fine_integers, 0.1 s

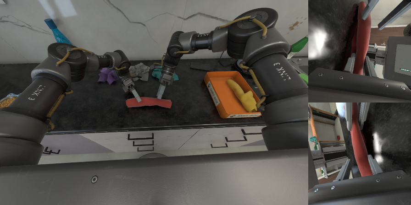R 473 -52 65, -60 35 -72, 76 -1 -65, 49. L 463 61 40, -78 -49 -39, -45 1 89, 26. Base. Head -3 56. Camera 121 -4 521, 56 -3 -83, -5 -100 0
47313,-5161,6478,-18044,-15748,3172,4934,46340,6078,3985,16225,-11798,-4885,2644,0,0,0,-537,9789

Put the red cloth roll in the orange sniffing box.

47059,-4274,6877,-18760,-17155,2651,5234,46331,6106,4013,16211,-11798,-4872,2252,-2,0,-1,-539,9789
